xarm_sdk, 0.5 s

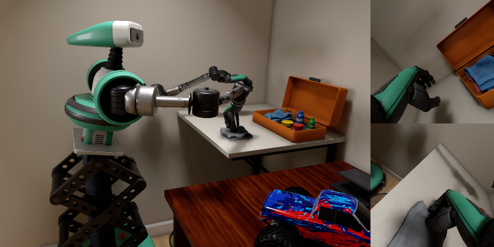R 596 -56 17, 5 -14 -99, 3 99 -14, 6, tips 15 29 125, 21 50 126, 4 50 126, -12 47 122, -28 49 110. L 802 154 145, 54 0 -84, -84 1 -54, 35, tips 15 -22 124, 22 -72 125, 4 -72 125, -13 -72 122, -28 -74 109. Base. Camera -102 -1298 498, 33 89 -31, 94 -35 1
right.set_servo_cartesian([596.3, -55.7, 17.3, -171.8, 3.0, 178.5])
right.set_gripper_position(52)
right.move_thumb(14.9, 29.1, 125.2)
right.move_index(21.0, 50.1, 125.6)
right.move_middle(4.4, 49.8, 126.3)
right.move_ring(-12.2, 47.4, 121.8)
right.move_little(-27.9, 49.3, 109.6)
left.set_servo_cartesian([801.9, 153.8, 144.8, -147.1, 0.0, -90.5])
left.set_gripper_position(306)
left.move_thumb(15.5, -22.1, 124.3)
left.move_index(21.5, -71.7, 125.4)
left.move_middle(3.8, -71.7, 125.1)
left.move_ring(-12.6, -71.6, 121.6)
left.move_little(-27.8, -73.6, 108.9)
base.move(0.0, 0.0, 0.0)

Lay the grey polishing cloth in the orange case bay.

right.set_servo_cartesian([597.2, -60.6, 41.6, -172.4, 3.7, 178.0])
right.set_gripper_position(0)
right.move_thumb(16.0, 45.4, 121.0)
right.move_index(20.3, 43.1, 123.1)
right.move_middle(4.7, 43.8, 123.3)
right.move_ring(-12.1, 47.7, 121.6)
right.move_little(-27.9, 49.2, 109.6)
left.set_servo_cartesian([802.4, 153.8, 144.5, -147.1, 0.0, -90.5])
left.set_gripper_position(305)
left.move_middle(3.7, -71.9, 124.8)
left.move_ring(-12.4, -72.0, 121.8)
left.move_little(-28.0, -73.6, 109.2)
base.move(-0.1, 0.0, 0.0)
